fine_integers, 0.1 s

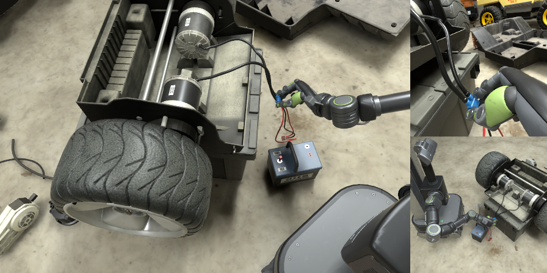R 515 -175 292, 55 53 -64, 68 -73 -2, 14, tips 16 29 113, 26 60 112, 6 58 114, -12 48 55, -26 46 51. Camera 172 295 1119, 42 -23 -88, -63 -77 -10
51466,-17500,29186,-24101,-9290,-11120,1353,1586,2921,11336,2562,5975,11206,607,5813,11449,-1189,4822,5475,-2566,4578,5105

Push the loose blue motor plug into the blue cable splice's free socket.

51406,-17578,28681,-24493,-9281,-10738,5,1989,5420,10337,2346,4948,10900,582,4955,11042,-1191,4827,5449,-2549,4586,5118
